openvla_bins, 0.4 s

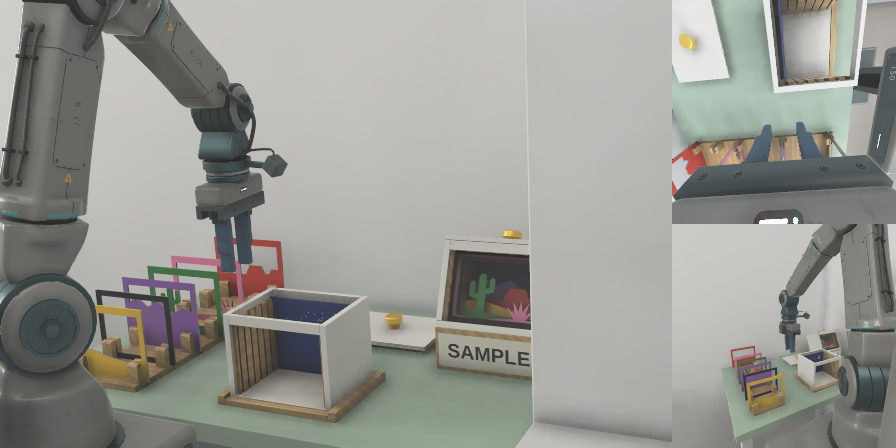R -146 53 1490, 7 97 23, -46 24 -85, 34. Base. Camera 1420, -7 -97 -23

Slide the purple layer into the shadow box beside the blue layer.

63 125 170 128 128 128 80 128 128 128
